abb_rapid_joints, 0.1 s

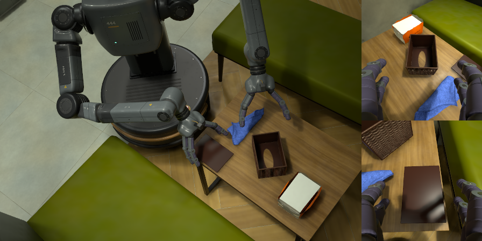R joints 57 9 -72 93 -141 71 -57, 550 272 524, 42 42 -81, 70 -72 -1, 151, tips 22 -89 175, 22 86 176, -22 85 176, -22 -88 175. L joints 6 147 -39 128 -134 -3 -5, 508 505 627, 70 3 -71, 3 -100 -1, 151, tips 22 88 176, 22 -88 176, -22 -88 176, -22 88 176. Torso joints 258. Camera 1348 350 2077, -52 -10 -85, 5 99 -15
T_ROB_R: MoveAbsJ [57.1,8.6,-71.8,93.3,-141.2,71.2,-57.2], vmax, fine, tool0;
T_ROB_R: g_MoveTo 151.3;
T_ROB_R: Set_thumb [22.1,-89.4,175.3];
T_ROB_R: Set_index [22.1,86.2,175.9];
T_ROB_R: Set_middle [-22.1,84.7,176.2];
T_ROB_R: Set_ring [-22.1,-88.0,175.2];
T_ROB_L: MoveAbsJ [6.3,146.7,-39.5,127.7,-134.0,-3.4,-4.9], vmax, fine, tool0;
T_ROB_L: g_MoveTo 151.3;
T_ROB_L: Set_thumb [22.3,88.1,176.1];
T_ROB_L: Set_index [22.1,-87.8,175.6];
T_ROB_L: Set_middle [-22.1,-87.9,175.9];
T_ROB_L: Set_ring [-22.1,87.7,175.8];
Set_torso [257.6];

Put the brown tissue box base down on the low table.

T_ROB_R: MoveAbsJ [58.6,9.5,-70.7,96.3,-139.8,74.0,-56.4], vmax, fine, tool0;
T_ROB_R: Set_thumb [22.1,-89.0,175.9];
T_ROB_R: Set_index [22.1,86.8,176.5];
T_ROB_R: Set_middle [-22.1,88.1,175.6];
T_ROB_R: Set_ring [-22.1,-89.0,176.2];
T_ROB_L: MoveAbsJ [6.3,146.6,-39.5,127.7,-134.1,-3.3,-4.9], vmax, fine, tool0;
T_ROB_L: Set_thumb [22.3,87.9,176.1];
T_ROB_L: Set_index [22.1,-87.3,175.5];
T_ROB_L: Set_middle [-22.1,-87.5,175.2];
T_ROB_L: Set_ring [-22.1,87.3,175.7];
